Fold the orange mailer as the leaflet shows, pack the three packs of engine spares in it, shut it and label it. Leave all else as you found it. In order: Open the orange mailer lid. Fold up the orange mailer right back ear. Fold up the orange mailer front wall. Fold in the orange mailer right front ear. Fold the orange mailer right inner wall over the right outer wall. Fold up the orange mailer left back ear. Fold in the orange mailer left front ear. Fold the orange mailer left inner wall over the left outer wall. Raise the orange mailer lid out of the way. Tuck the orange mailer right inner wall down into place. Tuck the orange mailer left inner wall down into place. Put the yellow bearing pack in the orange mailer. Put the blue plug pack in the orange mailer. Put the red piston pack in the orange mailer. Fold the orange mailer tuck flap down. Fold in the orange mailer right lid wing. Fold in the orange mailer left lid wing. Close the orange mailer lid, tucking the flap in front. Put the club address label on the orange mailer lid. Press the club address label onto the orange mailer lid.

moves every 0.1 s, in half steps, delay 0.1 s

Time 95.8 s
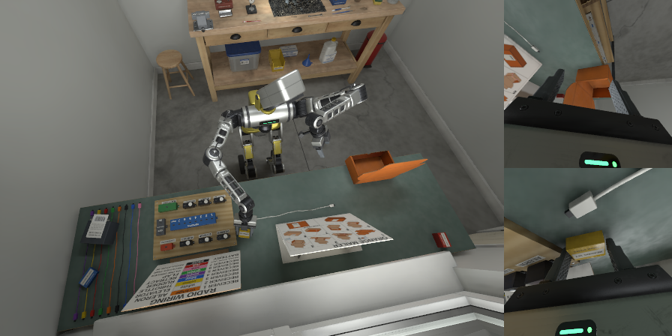C567 R491770269493585448599500487061e453714356 L598725370548585478543499590080e630682424

hold
R500500500500500500497
hold
R500500500500500500497
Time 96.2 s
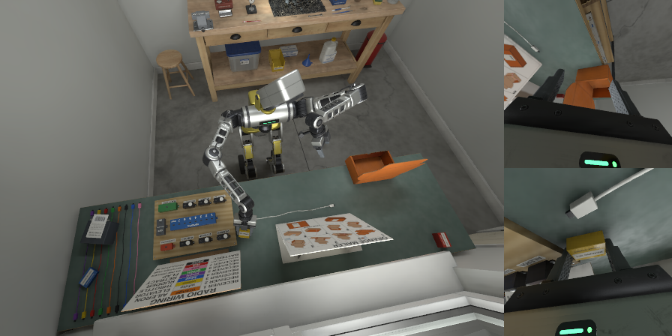C567 R491770269493585448599500487055e452714356 L598725370548585478543499590080e630682424

hold
R500500500500500500497
R500500500500500500497
hold
R500500500500500500497
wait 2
R500498502
R502488508
R503478512
R503472516
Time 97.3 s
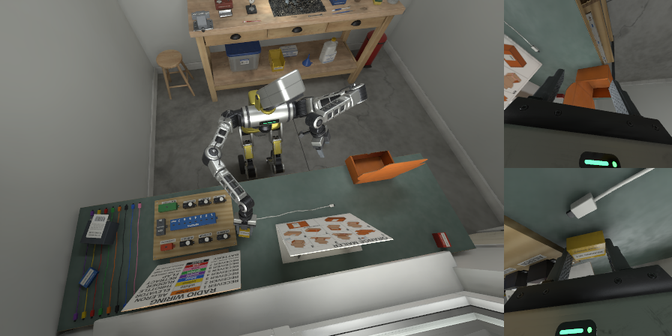C567 R491769270493585448599500487055e452714356 L598725370548585478543499590080e630682424

R503470520
R501450532
R502430548
R499422566500502500500
